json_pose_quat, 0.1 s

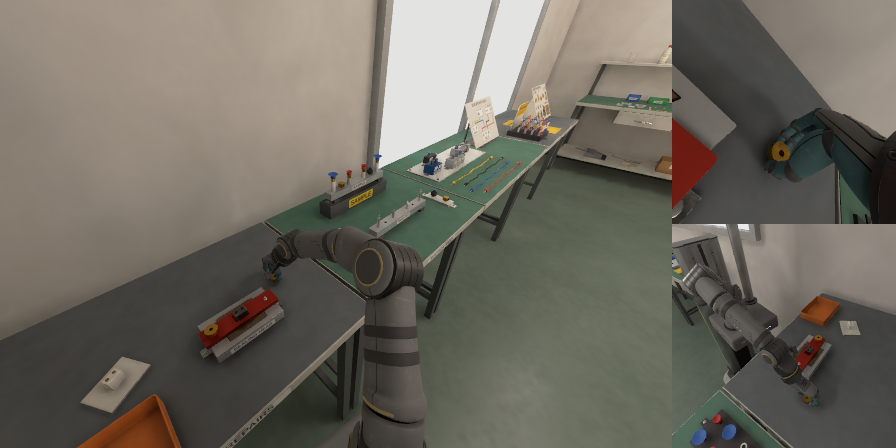R 606 -41 14, 0 0 -100, 98 20 0, 23, tips 12 20 104, 18 55 106, 4 56 105. Base. Camera 14 111 626, 69 -44 -58, -54 -84 0
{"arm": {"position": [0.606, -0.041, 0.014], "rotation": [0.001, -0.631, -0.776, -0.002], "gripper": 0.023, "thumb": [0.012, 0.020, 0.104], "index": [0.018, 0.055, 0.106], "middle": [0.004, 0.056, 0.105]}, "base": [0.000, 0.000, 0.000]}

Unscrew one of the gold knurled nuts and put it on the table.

{"arm": {"gripper": 0.025, "thumb": [0.012, 0.018, 0.104], "index": [0.018, 0.056, 0.105], "middle": [0.004, 0.057, 0.105]}}
